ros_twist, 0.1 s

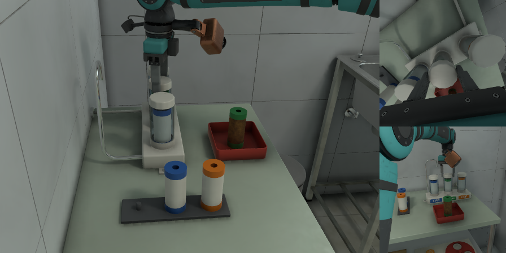R 816 313 162, 0 0 -100, 56 -83 0, 59. Camera 157 878 536, 60 -62 -50, -71 -71 3

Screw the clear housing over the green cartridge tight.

twist: {linear: {x: 0.000, y: 0.000, z: 0.000}, angular: {x: 0.00, y: 0.00, z: -0.03}}
gripper: {position: 0.074}
